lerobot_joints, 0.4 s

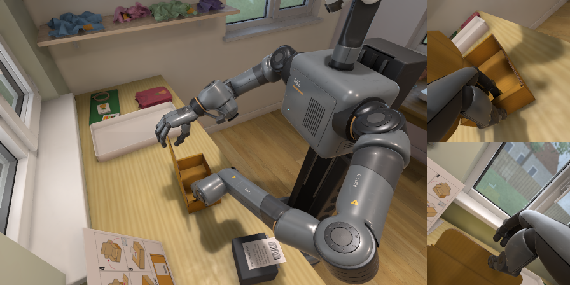R joints 35 40 -43 129 6 -85 60, 566 -69 281, 39 4 -92, 91 9 39, 28, tips 17 25 123, 26 69 124, 6 69 125, -15 69 121. L joints 62 56 -85 113 76 -38 -11, 483 34 44, 0 7 -100, -17 98 7, 0, tips 15 -34 123, 24 -54 121, 6 -45 62, -14 -43 56. Torso joints 681. Base. Camera 565 489 783, -19 -70 -69, -96 28 -2
{"right_j1.pos": 35.1, "right_j2.pos": 40.4, "right_j3.pos": -43.0, "right_j4.pos": 129.3, "right_j5.pos": 5.6, "right_j6.pos": -84.6, "right_j7.pos": 59.7, "right_grip.pos": 29, "right_thumb_x.pos": 17.0, "right_thumb_y.pos": 24.9, "right_thumb_z.pos": 123.1, "right_index_x.pos": 25.5, "right_index_y.pos": 69.0, "right_index_z.pos": 124.5, "right_middle_x.pos": 5.6, "right_middle_y.pos": 69.1, "right_middle_z.pos": 124.8, "right_ring_x.pos": -14.5, "right_ring_y.pos": 69.0, "right_ring_z.pos": 121.2, "left_j1.pos": 62.0, "left_j2.pos": 55.5, "left_j3.pos": -84.8, "left_j4.pos": 112.6, "left_j5.pos": 76.3, "left_j6.pos": -37.7, "left_j7.pos": -11.4, "left_grip.pos": 0, "left_thumb_x.pos": 15.5, "left_thumb_y.pos": -34.1, "left_thumb_z.pos": 123.2, "left_index_x.pos": 24.2, "left_index_y.pos": -53.6, "left_index_z.pos": 121.3, "left_middle_x.pos": 5.6, "left_middle_y.pos": -45.3, "left_middle_z.pos": 61.9, "left_ring_x.pos": -13.6, "left_ring_y.pos": -42.8, "left_ring_z.pos": 56.2, "t1.pos": 681.0, "forward.pos": 0.0, "left.pos": 0.0, "turn_left.pos": 0.0}

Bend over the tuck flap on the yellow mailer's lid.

{"right_j1.pos": 31.7, "right_j2.pos": 41.6, "right_j3.pos": -45.7, "right_j4.pos": 128.0, "right_j5.pos": 1.7, "right_j6.pos": -80.1, "right_j7.pos": 61.9, "right_grip.pos": 29, "right_thumb_x.pos": 17.1, "right_thumb_y.pos": 24.5, "right_thumb_z.pos": 123.1, "right_index_x.pos": 25.4, "right_index_y.pos": 69.2, "right_index_z.pos": 124.5, "right_middle_x.pos": 5.6, "right_middle_y.pos": 69.2, "right_middle_z.pos": 125.0, "right_ring_x.pos": -15.1, "right_ring_y.pos": 68.9, "right_ring_z.pos": 121.3, "left_j1.pos": 61.6, "left_j2.pos": 55.0, "left_j3.pos": -85.1, "left_j4.pos": 111.7, "left_j5.pos": 76.6, "left_j6.pos": -37.4, "left_j7.pos": -12.2, "left_grip.pos": 0, "left_thumb_x.pos": 19.3, "left_thumb_y.pos": -53.9, "left_thumb_z.pos": 116.3, "left_index_x.pos": 24.1, "left_index_y.pos": -45.5, "left_index_z.pos": 118.1, "left_middle_x.pos": 5.6, "left_middle_y.pos": -44.5, "left_middle_z.pos": 63.5, "left_ring_x.pos": -13.5, "left_ring_y.pos": -42.9, "left_ring_z.pos": 56.2, "t1.pos": 680.3, "forward.pos": 0.0, "left.pos": 0.0, "turn_left.pos": 0.0}
